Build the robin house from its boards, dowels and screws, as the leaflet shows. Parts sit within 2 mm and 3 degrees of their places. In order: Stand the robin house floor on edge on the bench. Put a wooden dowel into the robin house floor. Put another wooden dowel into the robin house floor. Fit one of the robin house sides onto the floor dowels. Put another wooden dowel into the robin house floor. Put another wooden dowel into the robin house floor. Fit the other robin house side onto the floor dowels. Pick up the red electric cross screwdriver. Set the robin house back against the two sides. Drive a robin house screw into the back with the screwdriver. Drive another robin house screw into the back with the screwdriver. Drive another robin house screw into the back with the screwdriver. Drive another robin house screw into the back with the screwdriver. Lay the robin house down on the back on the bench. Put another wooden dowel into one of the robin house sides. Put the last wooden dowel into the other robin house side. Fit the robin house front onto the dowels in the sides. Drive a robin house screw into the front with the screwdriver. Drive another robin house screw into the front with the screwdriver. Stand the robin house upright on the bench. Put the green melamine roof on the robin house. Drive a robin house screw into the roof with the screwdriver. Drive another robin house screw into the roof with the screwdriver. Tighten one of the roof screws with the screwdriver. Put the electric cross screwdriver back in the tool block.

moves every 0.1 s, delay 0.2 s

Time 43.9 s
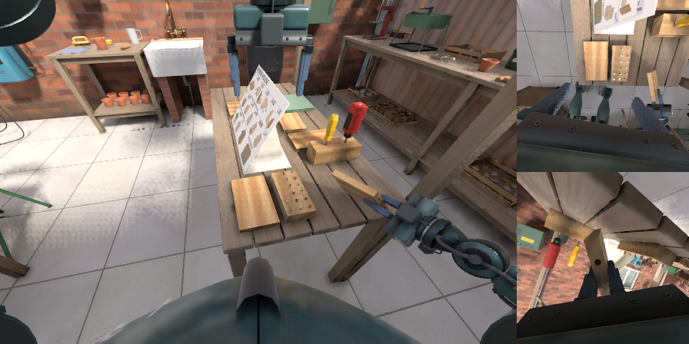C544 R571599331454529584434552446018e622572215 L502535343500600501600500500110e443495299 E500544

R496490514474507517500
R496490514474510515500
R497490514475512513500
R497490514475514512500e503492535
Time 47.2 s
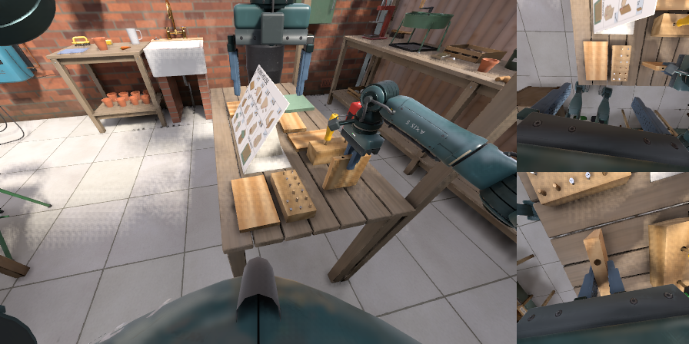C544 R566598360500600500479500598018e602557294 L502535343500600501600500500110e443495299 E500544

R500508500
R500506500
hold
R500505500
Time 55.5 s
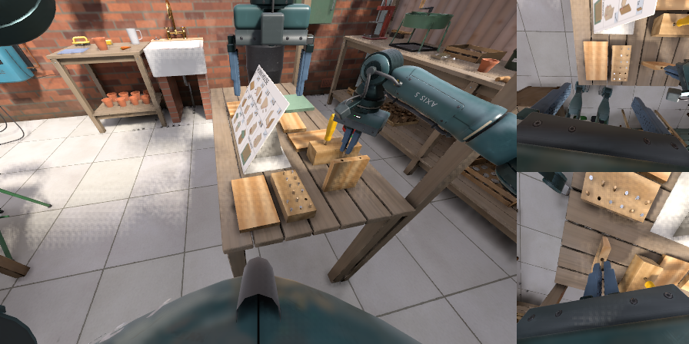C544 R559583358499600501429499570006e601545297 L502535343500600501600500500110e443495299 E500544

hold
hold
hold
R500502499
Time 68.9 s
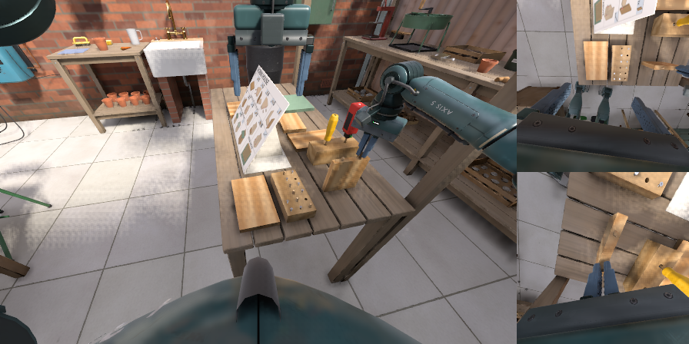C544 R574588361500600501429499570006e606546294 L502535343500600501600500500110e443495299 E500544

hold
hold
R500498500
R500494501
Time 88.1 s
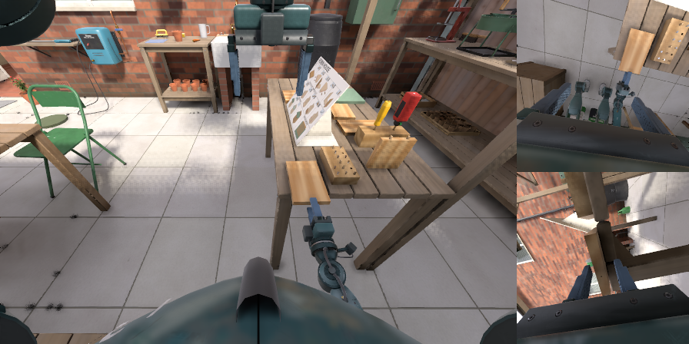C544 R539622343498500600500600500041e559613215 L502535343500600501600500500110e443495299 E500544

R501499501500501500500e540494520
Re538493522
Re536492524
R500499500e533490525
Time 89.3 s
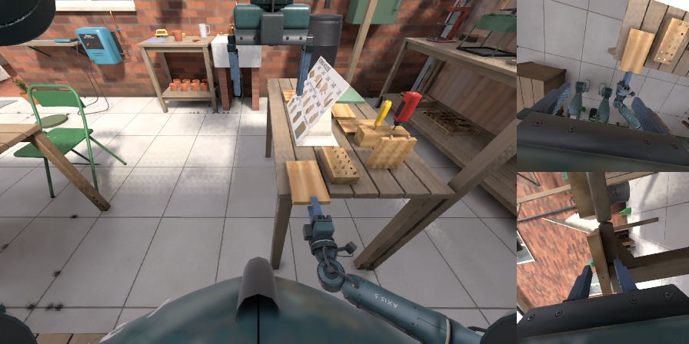C544 R539622343498500600500600500041e599602245 L502535343500600501600500500110e443495299 E500544

Re508483529
Re506483529
R500499501e504483528
Re502484527
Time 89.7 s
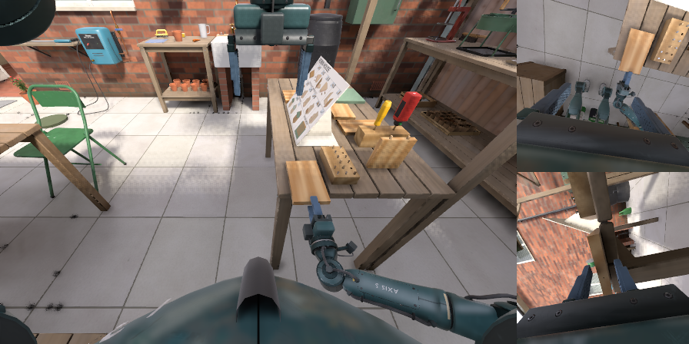C544 R539622343498500600500600500041e603595257 L503535343500600501600500500110e443495299 E500544

Re500483528
R500500500501500501500e498483528
R499499500e496482528
R499499502500500500490e494483526
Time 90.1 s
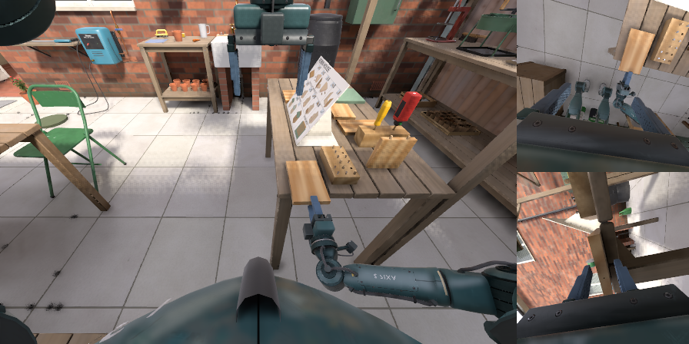C544 R539622343498500600500600500041e605588269 L502535343500600501600500500110e443495299 E500544

R500497510e495486520
R501495518500501500500
R501495520
R500497516
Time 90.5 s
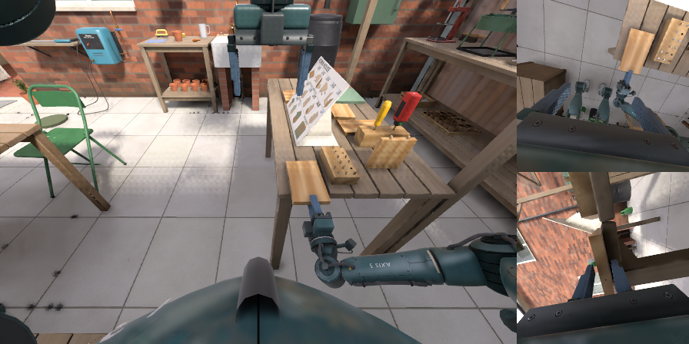C544 R540621345498500600500600500031e603581279 L503535343500600501600500500110e443495299 E500544

R500498510
R500499505
R500499503
hold
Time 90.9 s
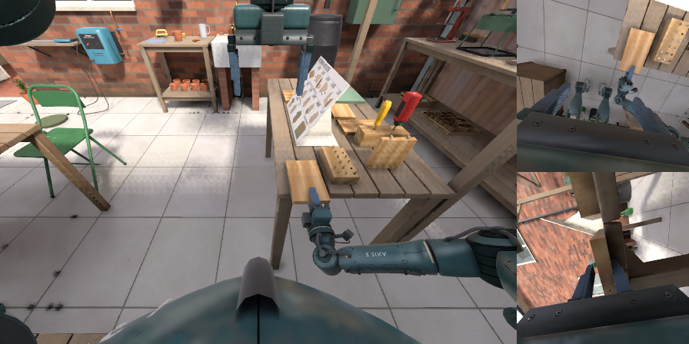C544 R540620351499500600500600500031e602579281 L502535343500600501600500500110e443495299 E500544

hold
R500500500500500500469
hold
hold
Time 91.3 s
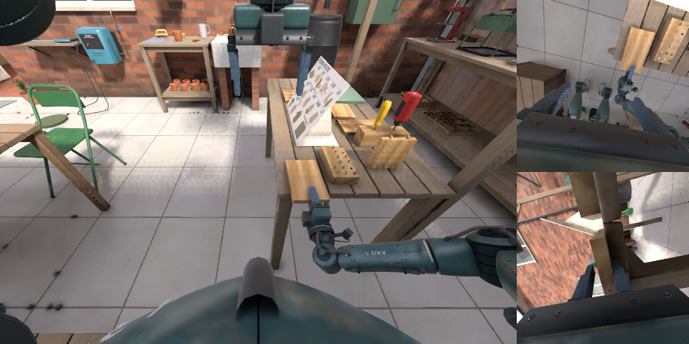C544 R540620352499500600500600500030e602579281 L502535343500600501600500500110e443495299 E500544

hold
hold
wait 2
R500494499
R500488499
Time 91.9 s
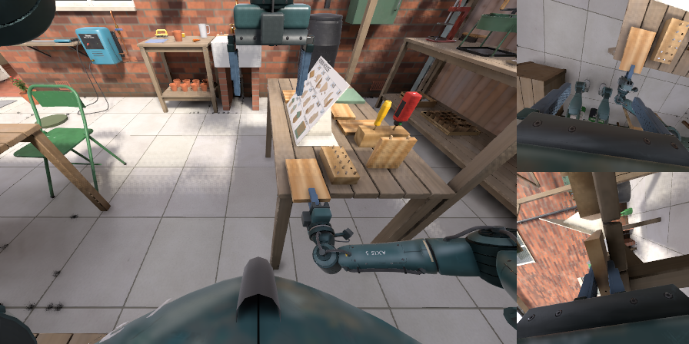C544 R540620352499501600500600499018e602579281 L502535343500600501600500500110e443495299 E500544

R502480496
R505473492
R511470484
R515470477
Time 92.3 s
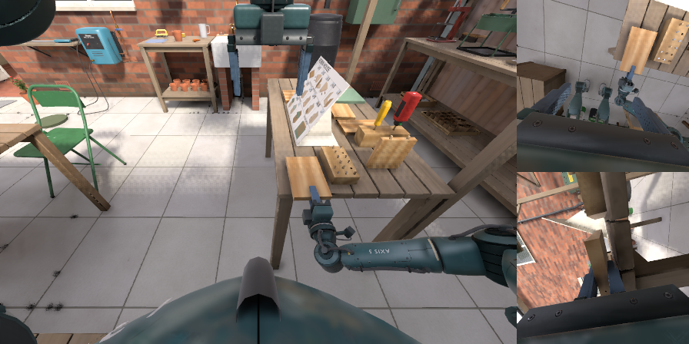C544 R540616351499501600500600499018e604577281 L502535343500600500600500500110e443495298 E500544

R519473470
R522474466e525480478
R523475464
R522476466
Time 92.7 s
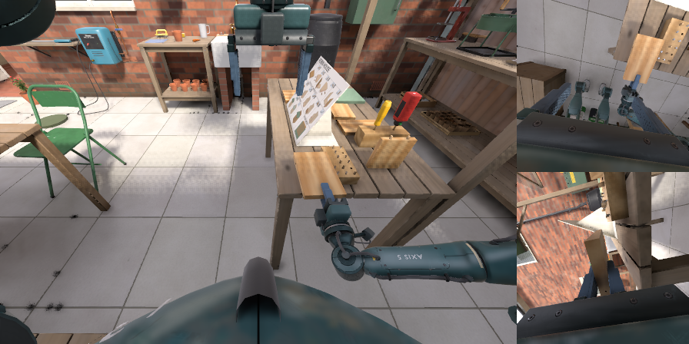C544 R546604342499501600499600499018e613571275 L502535343500600500600500500110e443495299 E500544

R520479469
R518482473501500499500
R513487481
R508492488
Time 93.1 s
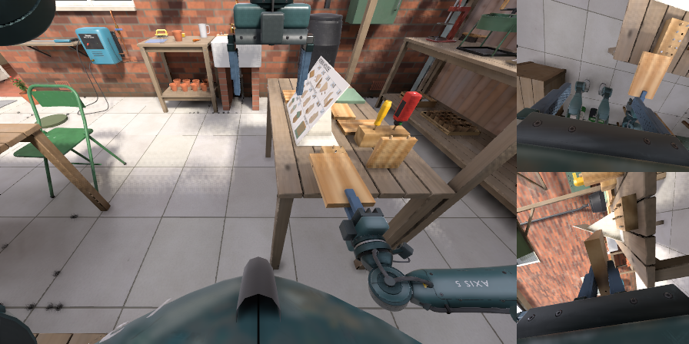C544 R555594327499501600499600499018e623561263 L502535343500600500600500500110e443495299 E500544

R503496494
hold
hold
hold
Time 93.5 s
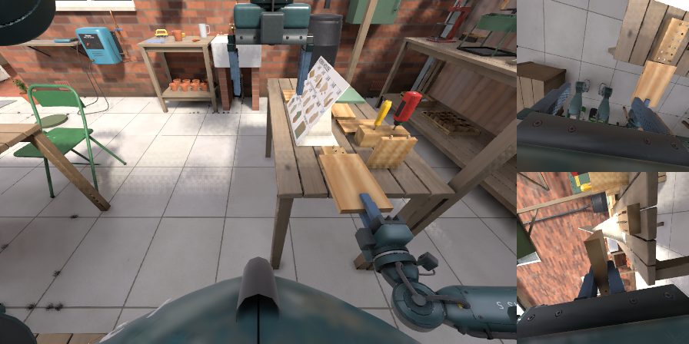C544 R559590321499501600500600499018e627557256 L502535343500600500600500500110e443495299 E500544

B501499498
B504495493
B508490486
B513484478
B517479470
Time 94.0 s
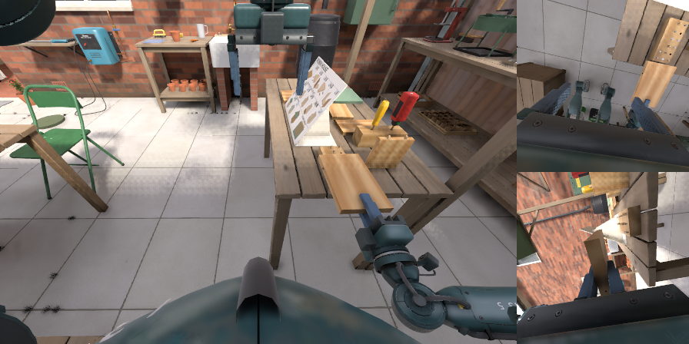C544 R560590321499501600500600499018e627557257 L503535343500600501600500500110e443495298 E500544

B520474463
B522470459
B525466454
B526464450
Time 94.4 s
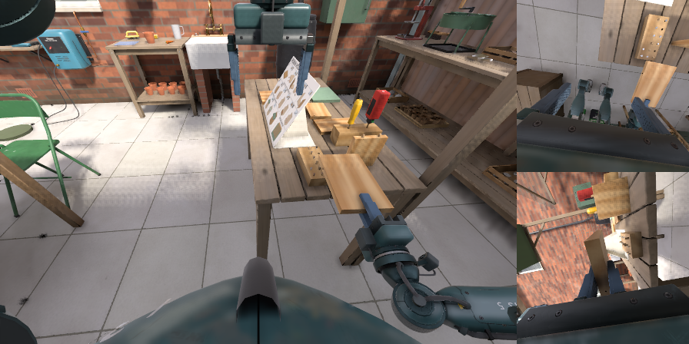C544 R559590321499501600500600499018e625557257 L503535343500600501600500500110e441495296 E500544

B528462447
B529461445
B529460445
B528462447
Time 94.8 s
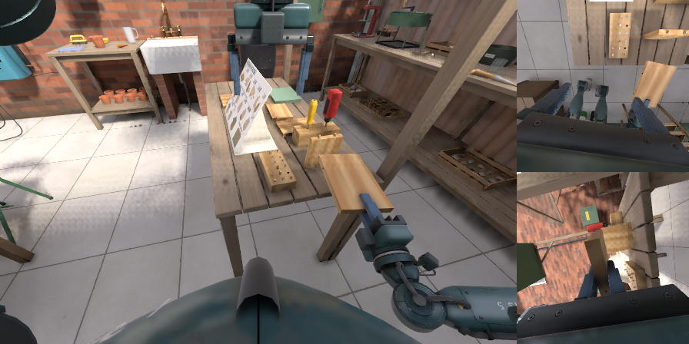C544 R559590321499501600500600499018e624557257 L503535343500600501600500500110e440495296 E500544

B527463449
B526465451
B523468456
B521472461
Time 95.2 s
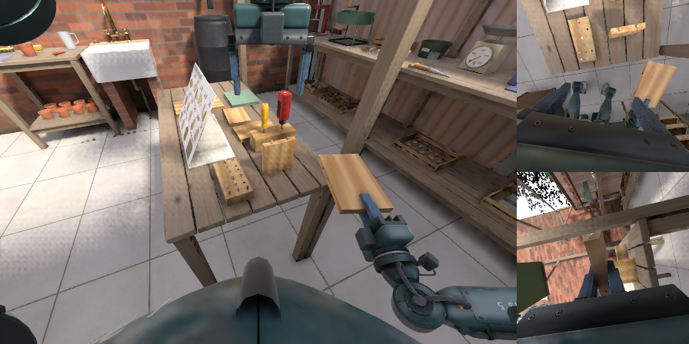C544 R559590321499501600500600499018e625557257 L503535343500600500600500500110e440495296 E500544

B518477467
B514482473
B510487481
B506492488
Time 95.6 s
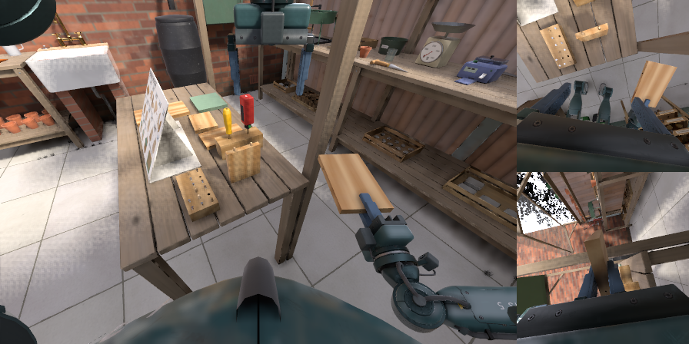C544 R559590321499501600500600499018e625557256 L502535343499600500600501500110e441495297 E500544

hold
hold
hold
hold
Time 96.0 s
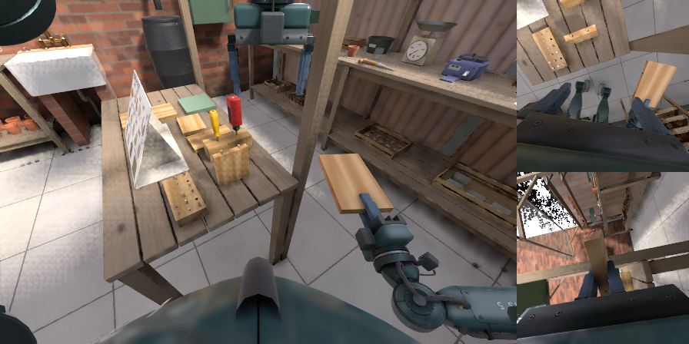C544 R559590321499501600500600499018e627557256 L502535343499600500600501500110e443495298 E500544

hold
R495498500501497500500 L498503502500496500480
R487496500501494500500 L495507505500492500500
R475492501500489500500 L492513509501484501500
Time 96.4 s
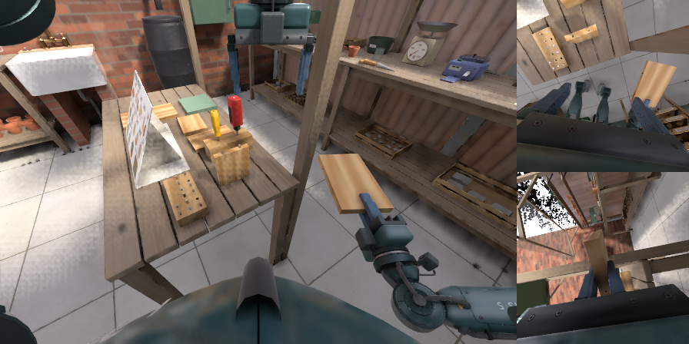C544 R559590321499501600500600499018e627557256 L502535343500600501600500500110e443495298 E500544

R465489502500484500500 L489519513501478501500
R457486503501480500500 L487523515501473501500
R454485502501478501500 L486524517501470500500
R456486501500479501500 L486524517501469500500
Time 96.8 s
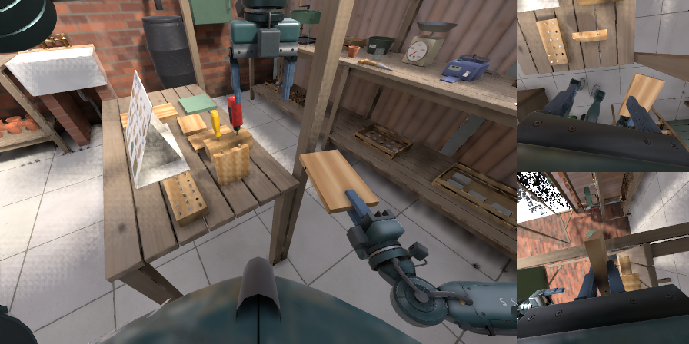C544 R548587322480501598500600499018e627557257 L499541348498600501597501526090e442496300 E500544

R460487500500481500500 L486524517501469500500
R471490500501486500500 L486523516502469499500e495505503
R482493500501491501500e498496509 L486523516502468499500e495504502
R492497500e499497506 L487522515502468499500
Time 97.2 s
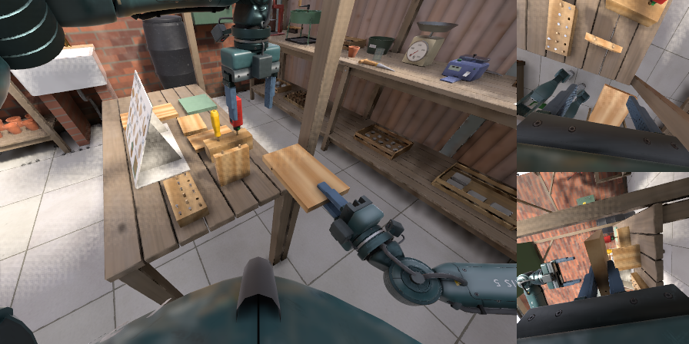C544 R530581322453501588500600499018e626555260 L493551355498600502576500565090e439500302 E500544

L488522516501468499500
L487522516501467499500
L487521515501468498500
L488520513501469498500
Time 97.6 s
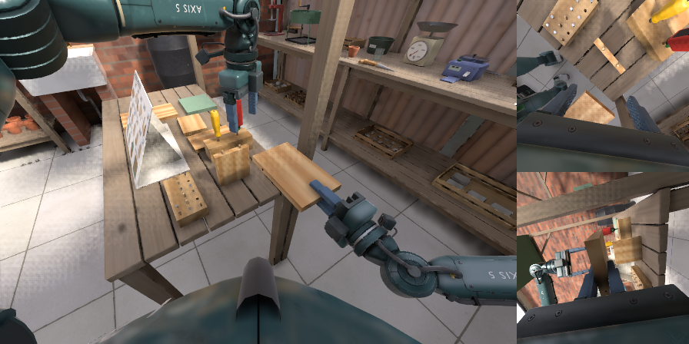C544 R527580322448500586500600500018e625555263 L487561362498600503538497593090e438503303 E500544

L489519513500469499500
L490519513499469499500
L490518512499470499500
L490517511498472499500
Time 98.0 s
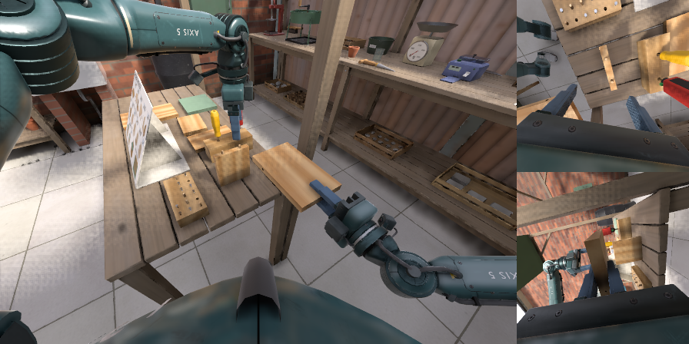C544 R527580322448500586500600500018e625555263 L482569368499600503492497600090e437507306 E500544

L492514509498475499500e502516506
L495510507499481500500
L496506504499488500500
L498502502500495500500
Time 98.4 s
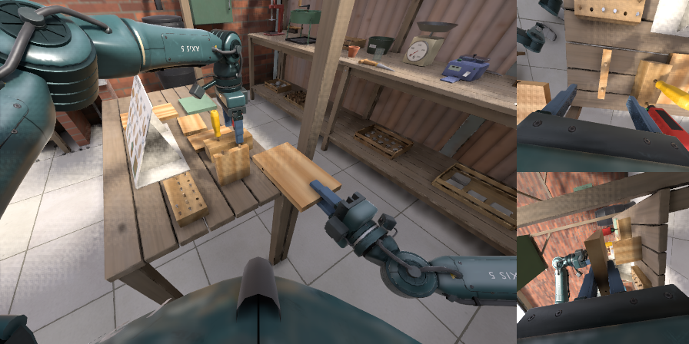C544 R527580322448500586500600499018e625555263 L479576372500600500455500589090e439513308 E500544

L500501500
L500500500500500500500
hold
hold
